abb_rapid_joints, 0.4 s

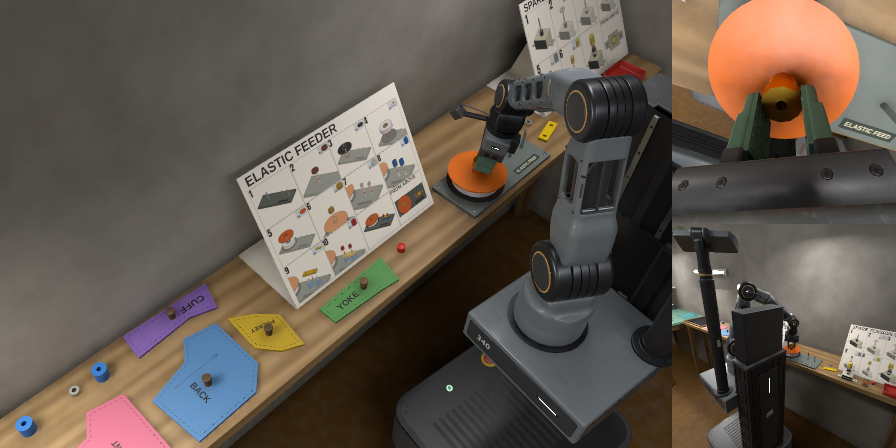R joints 116 8 123 12 46 -72, -79 -343 889, 10 -13 -99, -79 -61 0, 30. Torso joints 398. Base. Camera 826 333 1906, -39 -53 -75, -81 58 0
MoveAbsJ [116.4,7.7,123.3,12.2,45.6,-72.4], vmax, fine, tool0;
g_MoveTo 30.4;
Set_torso [397.9];
Set_base [0.0,0.0,0.0];

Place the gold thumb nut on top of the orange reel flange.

MoveAbsJ [116.4,7.9,123.3,12.3,45.5,-72.5], vmax, fine, tool0;
g_MoveTo 40.3;
Set_base [-0.1,0.0,0.0];
